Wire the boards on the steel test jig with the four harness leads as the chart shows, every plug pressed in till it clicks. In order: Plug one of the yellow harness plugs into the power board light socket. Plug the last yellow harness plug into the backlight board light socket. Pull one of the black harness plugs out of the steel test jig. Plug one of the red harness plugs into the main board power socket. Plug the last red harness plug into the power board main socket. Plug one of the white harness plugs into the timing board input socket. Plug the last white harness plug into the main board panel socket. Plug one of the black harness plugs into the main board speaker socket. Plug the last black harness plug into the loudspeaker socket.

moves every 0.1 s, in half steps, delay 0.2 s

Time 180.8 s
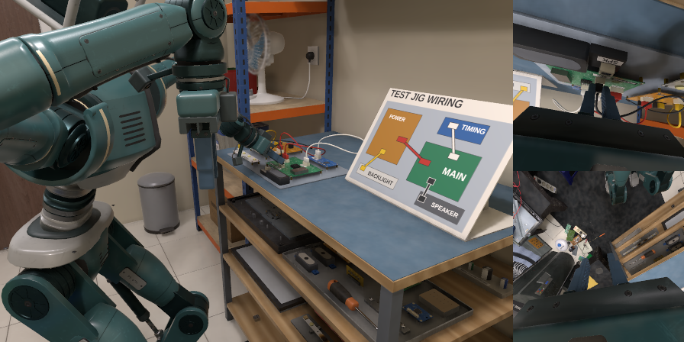C520 R480551373500600500500500600033e428517324 L515599543568565533456500590012e451517577

L500502500
L500498500
L500496500
hold
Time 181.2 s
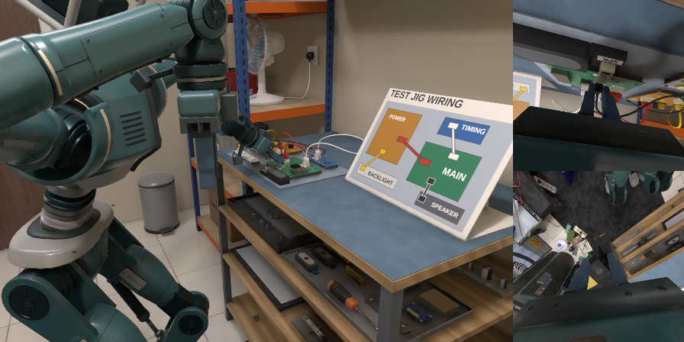C520 R480551374500600500500500600033e428517324 L515599543567566533456500590012e450516577

hold
L500496500502500500509
hold
L500496500500500498510
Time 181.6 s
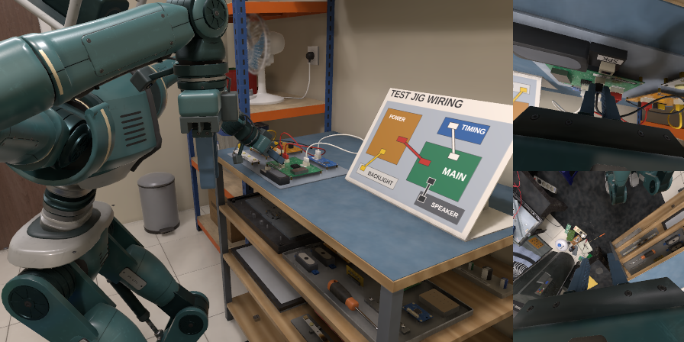C520 R480551374499600500500500600033e428517324 L515599543567567532456500590012e450516577

L500496500500500498500
hold
hold
L498500500500500500503
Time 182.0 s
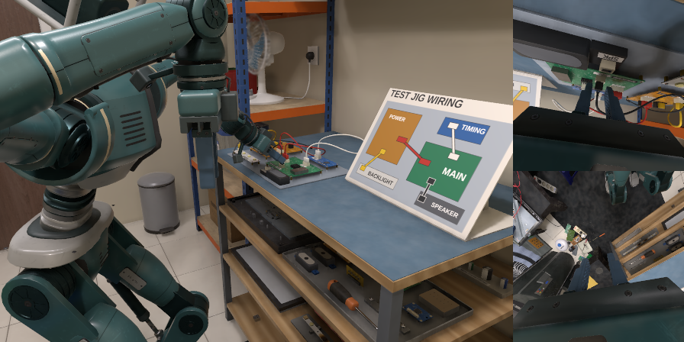C520 R480551374500600500500500600033e428517324 L515598543567567532456500590023e450516578

L496496498
L491488495
L485476492
L483458492498498500500e478480503
